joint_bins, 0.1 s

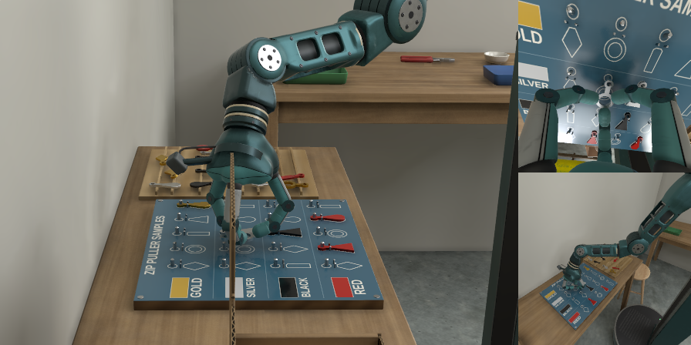R joints -36 22 64 28 -56 135, 434 311 830, -3 0 -100, -31 -95 1, 22, tips 0 -18 136, 17 10 137, -17 10 137. Torso joints 787. Base. Camera 461 1393 1302, -4 -94 -33, -100 4 2

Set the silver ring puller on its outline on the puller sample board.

128 129 124 129 131 126 11 128 128 128 128 128 128 128 128 128 128 128 128 128
